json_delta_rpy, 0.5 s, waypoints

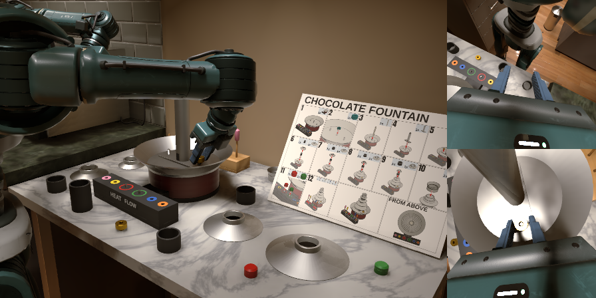R 497 0 107, -10 53 -84, 98 18 0, 31. L 240 195 288, -61 -36 -71, -51 86 0, 46. Base. Camera -63 -882 487, 55 77 -32, 81 -58 1

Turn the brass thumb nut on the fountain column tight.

{"right": {"position": {"x": 1.3, "y": -12.3, "z": 3.8}, "rotation": {"roll": -0.5, "pitch": 0.3, "yaw": -0.1}, "grip": 0.29}}
